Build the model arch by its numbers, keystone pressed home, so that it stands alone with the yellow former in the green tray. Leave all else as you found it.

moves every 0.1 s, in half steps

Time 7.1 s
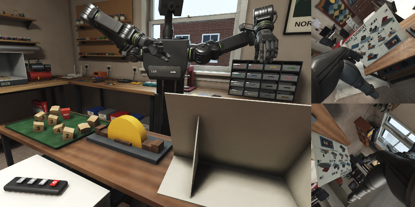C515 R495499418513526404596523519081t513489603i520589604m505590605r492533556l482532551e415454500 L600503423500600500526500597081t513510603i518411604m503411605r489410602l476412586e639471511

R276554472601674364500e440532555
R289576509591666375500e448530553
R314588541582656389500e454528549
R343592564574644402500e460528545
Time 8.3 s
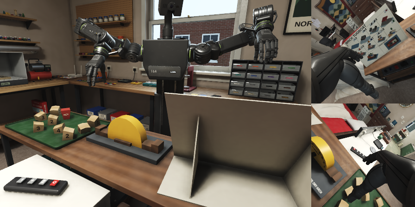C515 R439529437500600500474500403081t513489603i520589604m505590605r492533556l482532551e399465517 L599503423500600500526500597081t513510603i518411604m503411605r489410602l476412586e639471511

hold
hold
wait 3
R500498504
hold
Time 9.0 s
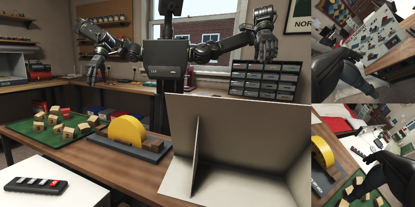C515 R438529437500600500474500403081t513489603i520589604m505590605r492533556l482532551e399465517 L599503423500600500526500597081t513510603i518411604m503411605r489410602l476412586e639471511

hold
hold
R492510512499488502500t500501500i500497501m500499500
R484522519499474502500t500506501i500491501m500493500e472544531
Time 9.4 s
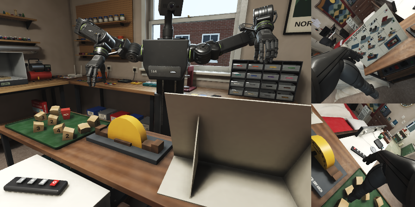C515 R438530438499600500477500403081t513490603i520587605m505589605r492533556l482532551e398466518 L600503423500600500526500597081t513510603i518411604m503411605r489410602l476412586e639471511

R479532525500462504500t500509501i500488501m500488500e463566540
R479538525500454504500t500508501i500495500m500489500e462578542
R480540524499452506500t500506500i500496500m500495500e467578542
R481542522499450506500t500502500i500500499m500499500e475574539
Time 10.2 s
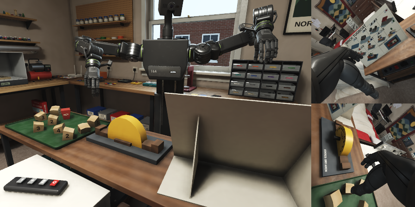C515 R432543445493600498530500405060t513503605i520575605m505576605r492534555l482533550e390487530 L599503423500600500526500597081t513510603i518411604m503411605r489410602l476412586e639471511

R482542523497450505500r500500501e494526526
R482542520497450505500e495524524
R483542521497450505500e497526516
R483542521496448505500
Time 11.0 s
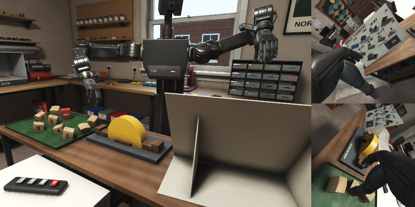C515 R426557451491599490577500436061t513503604i520576605m505576605r492534556l482532550e389494536 L599503423500600500526500597081t513510603i518411604m503411605r489410602l476412586e639470511

R483542521495448502500
R483544521495450502500
R483548521495454502500
R483550521495462502500
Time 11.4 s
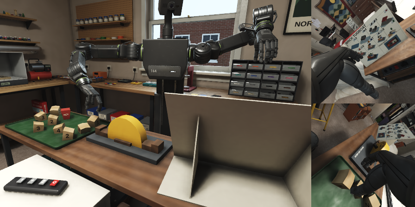C515 R424565454494599485591499459061t513503604i520576605m505576605r492534556l482532550e389497535 L599503423500600500526500597081t513510603i518411604m503411605r489410602l476412586e639470511

R489538514496474503500
hold
R498508504
hold
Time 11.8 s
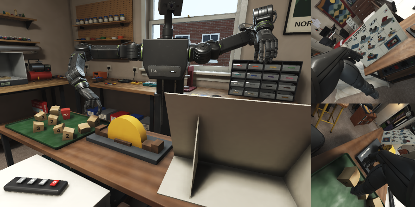C515 R422569455494598484595500467061t513503604i520576605m505576605r492534556l482532550e389498534 L599503423500600500526500597081t513510603i518411604m503411605r489410602l476412586e639470511

hold
R499498502
R500508500t500501500
R504528497t500512500i500495500m500494499r500500499
R506544496t500502500i500498500m500498500
R504548497t500509500i500495500m500495500e501506474
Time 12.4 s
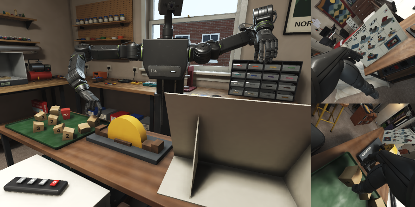C515 R423573454494598484594500467051t513509605i520573605m505573605r492534555l482532550e389499532 L599503423500600500526500597081t513510603i518411604m503411605r489410602l476412586e639470511

R503542499t500497500i501500500m500500501
R499534502i500501500
R501524503i500501500m500501500
hold
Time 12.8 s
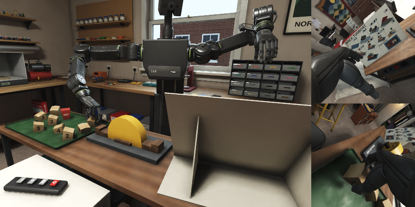C515 R423579454494599484595500467053t513507605i520573605m505573606r492534555l482532550e389500529 L599503423500600500526500597081t513510603i518411604m503411605r489410602l476412586e639471511

hold
hold
hold
Rt500502500i500497500m500497500
Rt500508500i500492500m500492500
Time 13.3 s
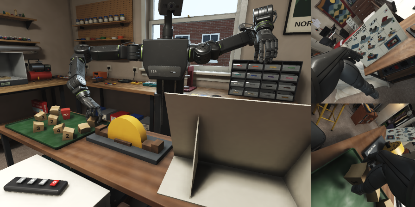C515 R423580454494598484594500467053t513506605i520572605m505572605r492534555l482532550e389500529 L599503423500600500526500597081t513510603i518411604m503411605r489410602l476412586e639471511

Rt500512500i500488500m500488500
Rt500511500i500488500m500488500
Rt500500499i500499500m500499500
Rt500506499i499500499m500500499
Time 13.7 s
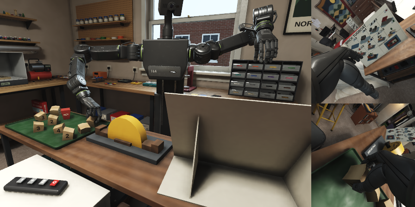C515 R423580454494598484594500467041t513510605i520564606m505564606r492534555l482532550e389500529 L599503423500600500526500597081t513510603i518411604m503411605r489410602l476412586e639471511

Rt501510499i499499499m500499498r500500497l501500498
R500490500t501510499i499496499m500496499
R500480500l501500498
R505462498t500508499r500500498l500500498
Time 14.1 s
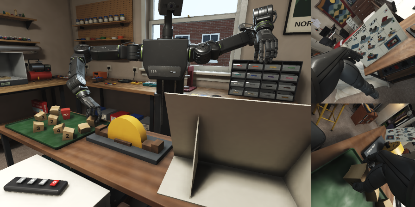C515 R423579454494598484595500467040t513512604i520565605m505565605r492534552l483532548e389500530 L599503423500600500526500597081t513510603i518411604m503411605r489410602l476412586e639471511

R512448493500504500500i500495500r500500498
R530432479500514500500r500500498l500500498
R546426464500528500500
R560430453498540499500r500501498l500501499
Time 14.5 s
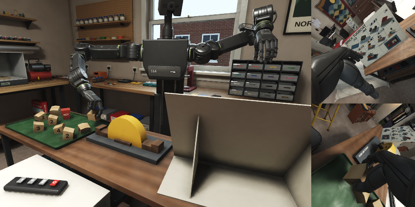C515 R428568450492599485591500458040t513512604i520565606m505565606r492534550l482533545e389496529 L599503423500600500526500597081t513510603i518411604m503411605r489410602l476412586e639471511

R567438448498548499500
R571444445498550499500
R573450444500552500500
R573454444500552500500r500501499l500501499
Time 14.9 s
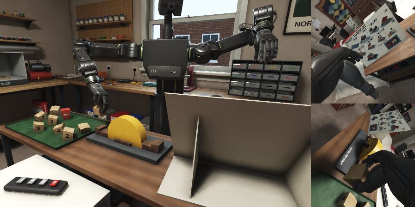C515 R437560442488598487578501438040t513512604i520565606m505565606r492535549l482533545e390492522 L599503423500600500526500597081t513510603i518411604m503411605r489410602l476412586e639471511

R574458443498552499500
R574460443498552499500
R575460441496552498500
R575462441496552498500
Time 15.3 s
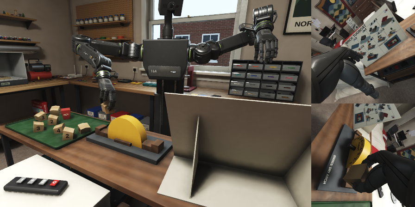C515 R449553432485598491557502418040t513512604i520565606m505565606r492536548l482534544e395487508 L599503423500600500526500597081t513510603i518411604m503411605r489410602l476412586e639471511

R575462441496554498500
R575464441498554499500
R577468442498552499500e577482400
R578472440498552499500e584480403
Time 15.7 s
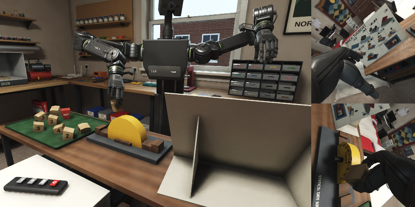C515 R461548422483598495530501405040t513512604i520565606m505565606r492536548l482534544e405485492 L599503423500600500526500597081t513510603i518411604m503411605r489410602l476412586e639471511

R578476440498552499500e596476406
R578480440498552499500e604476413
R579486438498550499500e611488418
R577496437497550501500e615510422
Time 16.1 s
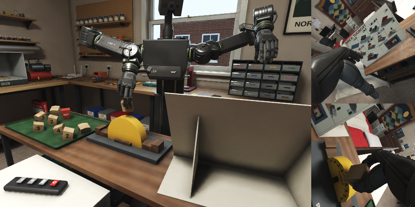C515 R474545412482598500502501400040t513512604i520565606m505565606r492536548l482534544e421481477 L600503423500600500526500597081t513510603i518411604m503411605r489410602l476412586e639471511

R576508439499552502500
R573524444500552500500
R569542449498550499500
R558562459498550499500
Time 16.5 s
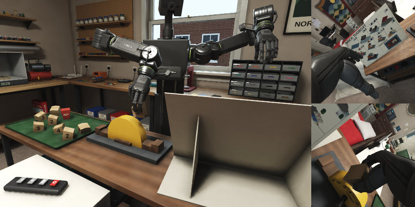C515 R487548401483598506473501404040t513512604i520565606m505565606r492536548l482534544e441486466 L600503423500600500526500597081t513510603i518411604m503411605r489410602l476412586e639471511

R544578468497546501500
R528584478497536501500
R515578487497522501500
R504554495
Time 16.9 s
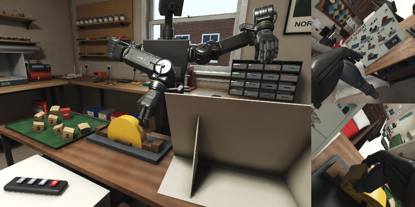C515 R493561397484598509452500412040t513512604i520565606m505565606r492536548l482534544e455496462 L600503423500600500526500597081t513510603i518411604m503411605r489410602l476412586e639471511

hold
hold
hold
hold
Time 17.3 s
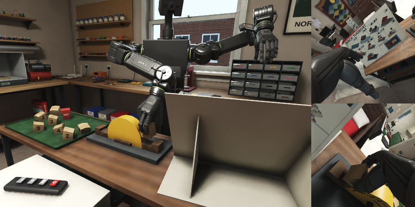C515 R493564396484598509451500413040t513512604i520565606m505565606r492536548l482534544e456499462 L600503423500600500526500597081t513510603i518411604m503411605r489410602l476412586e639471511

R498512504501500498500
R498524504500502496500e500532500
R498534504e502540501
R498534504e501542503
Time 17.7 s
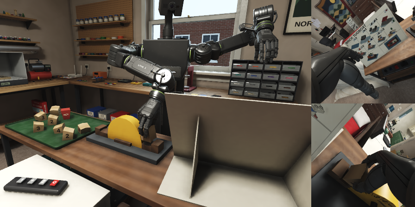C515 R493568396486599509450501413040t513512604i520565606m505565606r492536548l482534544e456502462 L600503423500600500526500597081t513510603i518411604m503411605r489410602l476412586e639471511

R499528502e505532503
R501520503e503526504
hold
Rt501508499
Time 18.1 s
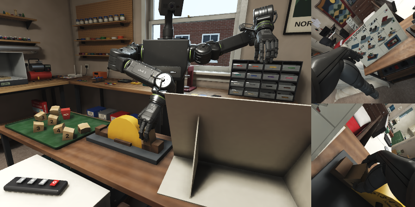C515 R493571396486599509450501413040t513512604i520565606m505565605r492536548l482534544e456507462 L600503423500600500526500597081t513510603i518411604m503411605r489410602l476412586e639471511

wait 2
Rt501504500i500498500m500498500
Rt499500500i500501500m500500501
R499498502t500499500m500501500
R499494502t500499500i500502500m500502500
R499474502t500498500i500502500m500502499e501476498
R496452503t500497500i500503500m500503500e497454496
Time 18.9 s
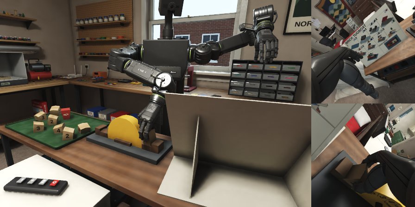C515 R494571396486599509450501413044t513510605i520567606m505567606r492536548l482534544e456506462 L600503423500600500526500597081t513510603i518411604m503411605r489410602l476412586e639471511

R489422510500502500500t500492500i500508500m500508500r500499502l500499502e487420498 Le501500498
R473400518498504499500i500508500m500508500r500498503l500499503e474396503
R449400537499510497500r500498503e448386515
R423414554498514495500r500498503e431378529
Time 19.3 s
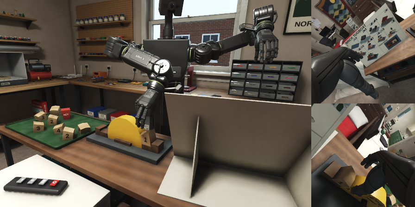C515 R490557398487599508449500414060t512503605i520575606m505575606r492534551l482533546e452491463 L600503423500600500526500597081t513510603i518411604m503411605r489410602l476412586e639471511

R402438570498518495500r500500502l500500501e425380541
R388456579496522494500r500500502l500500501e422390551
R382474583496524494500r500501503l501499503e423404558
R380486584497524492500e419428561
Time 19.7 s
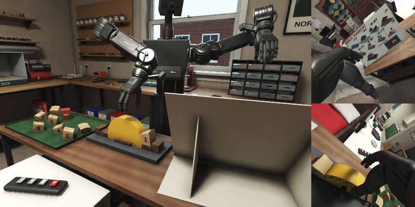C515 R474548410491599506440499420061t513502605i520576606m505576605r492533554l482533548e438473470 L599503423500600500526500597081t513510603i518411604m503411605r489410602l476412586e639471511

R379494586497524492500l500500501e411452564
R379502586496524494500l500500501e405474568
R381506587496524494500e404488571
R381510585496524494500e405498577
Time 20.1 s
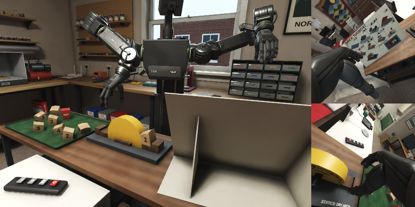C515 R455548423496600504430500429061t513502604i520576606m505576605r492534556l482532550e423466482 L600503423500600500526500597081t513510603i518411604m503411605r489410602l476412586e639471511

R381514585495524496500e407504582
R383516586495524496500e411510588
R384518584495522496500e408526598
R384520584494522495500
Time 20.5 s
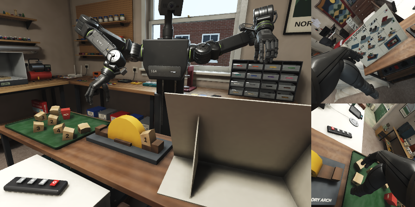C515 R436550437499600501421500439061t513502604i520576606m505576605r492534556l482532550e408467496 L600503423500600500526500597081t513510603i518411604m503411605r489410602l476412586e639471511

R384522584494522495500
R384522584493524497500
R387524583493524497500e432568632
R388524581493522497500e438596648
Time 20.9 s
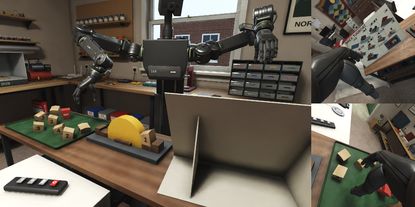C515 R417554450502600497414500449061t513502604i520576606m505576605r492534556l482532550e395476517 L599503423500600500526500597081t513510603i518411604m503411605r489410602l476412586e640471511

R388526581493522497500e452614655
R384526584495524497500e472616655
R381526585494524499500e493602652
R383524586494524499500e507586641
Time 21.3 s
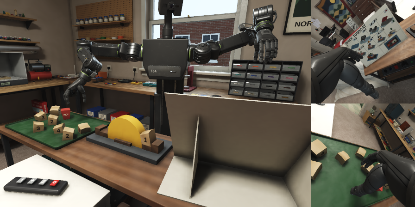C515 R399558463504600493408501460061t513502604i520576606m505576605r492534556l482532550e389494543 L599503423500600500526500597081t513510603i518411604m503411605r489410602l476412586e640471511

R386524585492524498500e519560627
R387524583492524498500e525534610 Le498492499
R384524584492524498500e527518595
R384524584493522501500e528508585
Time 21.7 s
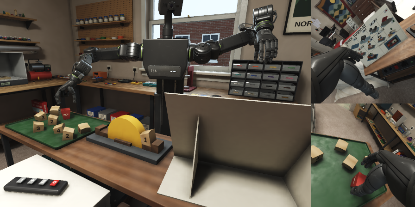C515 R380562476505599488404501473061t513502604i520576606m505576605r492534556l482532550e392502562 L599503423500600500526500597081t513510603i518411604m503411605r489410602l476412586e639470511

R384524584493522501500e528508571
R388524581493520501500e527510560
R400526574e522508546
R417526562496510500500
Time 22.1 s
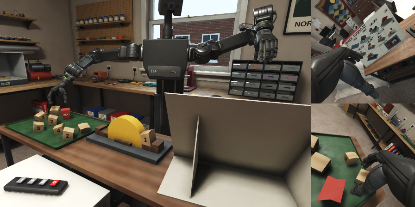C515 R362567489503599484401501483061t513502604i520576606m505576605r492534556l482532550e397503573 L599503423500600500526500597081t513510603i518411604m503411605r489410602l476412586e639471511

R445518540
hold
R489502508
hold
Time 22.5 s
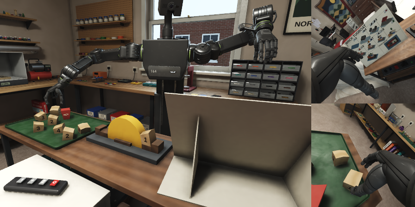C515 R355569494503598482401501486061t513502604i520576606m505576605r492534556l482532550e398504575 L599503423500600500526500597081t513510603i518411604m503411605r489410602l476412586e639471511

hold
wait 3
R503498499
hold
R503500499
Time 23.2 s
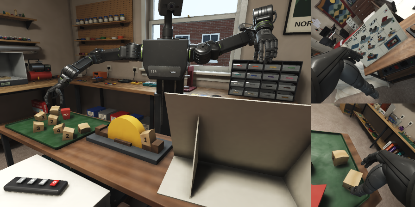C515 R355569494503598482401500486061t513502604i520576606m505576605r492534556l482532550e398504575 L599503423500600500526500597081t513510603i518411604m503411605r489410602l476412586e639471511

hold
hold
hold
R502518501t500503500i500499500m500497500
R503538499501498503500i500501500m500499500
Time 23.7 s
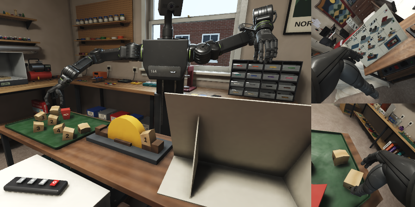C515 R355570494503598482401500486059t513503605i520575606m505574606r492534556l482532550e398504575 L599503423500600500526500597081t513510603i518411604m503411605r489410602l476412586e639471511

R503548499t500507500i500498500m500497499r500500498l500501498
R501546498t500502500i500497500m500498500r499500500l500501500
R500538500500500500500t500504500i500498500m500497500
R502528501t500499500i500499500m500500501r500500501l500500501
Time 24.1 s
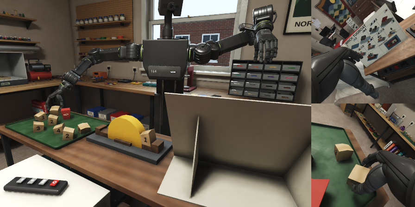C515 R355578494502599483401500485052t513508605i520573606m505572605r491534555l482533550e396503571 L599503423500600500526500597081t513510603i518411604m503411605r489410602l476412586e639471511

R501518503m500501500
Rm500501500
hold
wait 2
Rt500505500i500496500m500494500
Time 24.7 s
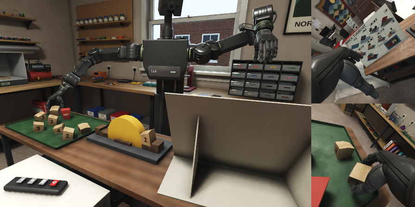C515 R355580494502599483401500485054t513507605i520573606m505573605r492534556l482533550e396503570 L599503423500600500526500597081t513510603i518411604m503411605r489410602l476412586e639471511

Rt500511500i500490500m500489500
Rt500512500i500490500m500488500
Rt500511500i500489500m500487500
Rt500502499i500499499m500498499
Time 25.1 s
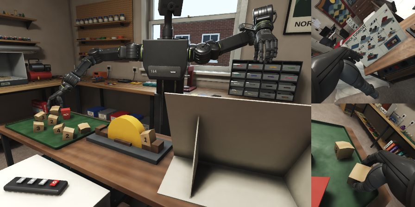C515 R355580494502599483401500485040t513512605i520565606m506564607r492534556l482533550e396503570 L599503423500600500526500597081t513510603i518411604m503411605r489410602l476412586e639471511

Rt500507499i499499499m500498498r500500498l501500498
R502494501t501509498
R500486500t501510499i499497500m500496499r500500497l501500498
R502470501i500496500m500495499l500500498
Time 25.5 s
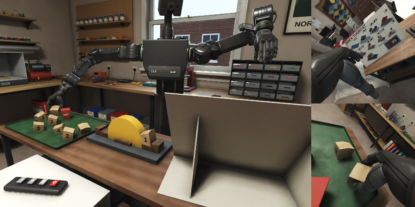C515 R355579494502599483401500485040t513513604i520566605m506565605r492534553l483533548e396503571 L599503423500600500526500597081t513510603i518411604m503411605r489410602l476412586e639471511

R505454498r500500498l500500498
R519436487500496500500
R543420470500488500500t500508499r500500498l500500498
R568418451500480500500
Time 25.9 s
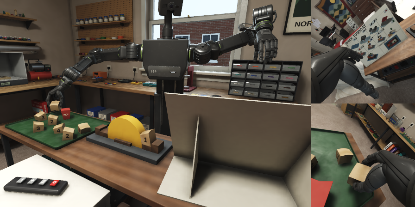C515 R358570492503599483401500483040t513513604i520566606m506565606r492534551l482533546e397503573 L599503423500600500526500597081t513510603i518411604m503411605r489410602l476412586e639471511

R589426434500474500500
R604440423500470500500r500501498l500501499
R611454416500468500500
R617466414500466500500
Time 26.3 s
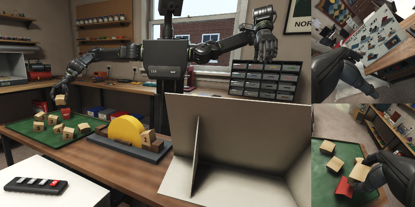C515 R373559480505599484405499468040t513513604i520566606m506565606r492535549l482534544e395501569 L599503423500600500526500597081t513510603i518411604m503411605r489410602l476412586e639471511

R619476415499466497500
R619482413499466497500
R619486413499466497500
R619488413500466500500
